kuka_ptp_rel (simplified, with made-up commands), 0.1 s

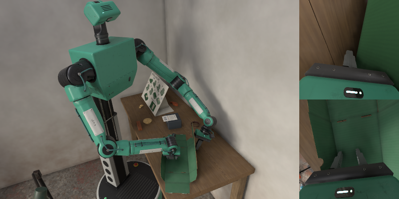R joints 22 5 -58 70 42 -71 -73, 423 69 17, -17 31 -93, 88 48 0, 44. L joints 35 31 -61 59 84 -68 -46, 534 222 32, -23 -45 -86, -79 -43 43, 0. Torso joints 875. Base. Camera 910 -731 1016, -54 68 -50, 81 57 -9

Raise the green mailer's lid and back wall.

R: GRIP(43.7)
L: PTP_REL {A1 -1.22, A2 1.22, A3 0.82, A4 2.66, A5 0.62, A6 0.93, A7 0.58}
L: GRIP(0.3)
